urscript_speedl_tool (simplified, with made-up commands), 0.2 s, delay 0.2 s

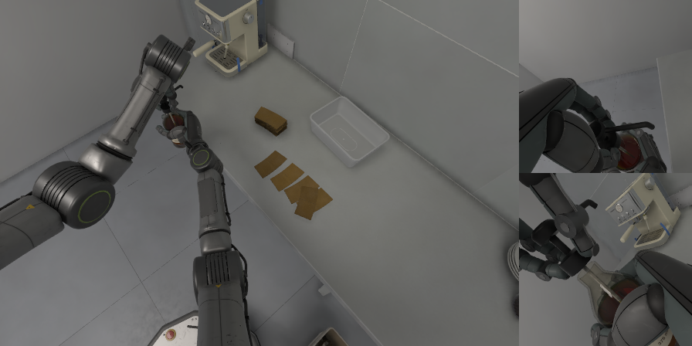R -332 731 584, -91 23 34, 35 0 94, 18, tips 17 30 146, 24 70 147, 6 60 147, -15 71 144, -33 105 130. L -292 632 565, 6 100 6, 93 -3 -36, 24, tips 18 -34 148, 27 -76 149, 8 -76 149, -12 -51 66, -26 -50 61. Camera 900, -3 88 47, 100 3 0

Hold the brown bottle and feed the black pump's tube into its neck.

right: speedl(in_tool([0.000, 0.000, 0.000, 0.00, 0.00, 0.00]), a=5)
right: rq_move(248)
right: set_thumb([0.000, 0.000, 0.000])
right: set_index([0.000, 0.000, 0.000])
right: set_middle([0.000, 0.000, 0.000])
right: set_ring([0.000, 0.000, 0.000])
right: set_little([0.000, 0.000, 0.000])
left: speedl(in_tool([-0.005, 0.001, 0.029, 0.00, 0.00, 0.00]), a=5)
left: rq_move(235)
left: set_thumb([0.000, 0.000, 0.000])
left: set_index([0.000, 0.000, 0.000])
left: set_middle([0.000, 0.000, 0.000])
left: set_ring([0.000, 0.000, 0.000])
left: set_little([0.000, 0.000, 0.000])
